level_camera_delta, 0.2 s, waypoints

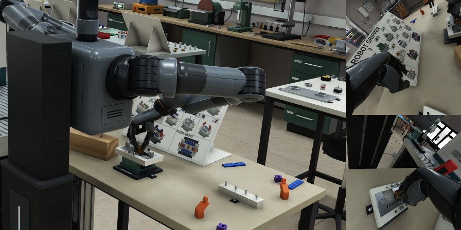R -62 637 1700, -4 100 -2, -100 -4 6, 7, tips 17 34 124, 24 58 125, 6 58 124, -14 43 56. L -168 578 2022, 0 100 0, -100 0 7, 19, tips 17 -29 123, 25 -64 125, 6 -64 125, -13 -41 67. Base. Camera 734, 2 29 96, 100 -8 0

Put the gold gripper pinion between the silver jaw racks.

R501511500500500500493t501517494i499489496m500494497r500500500 L500501501500500500501t500500500i500499500m500500500r500500500 B500500500
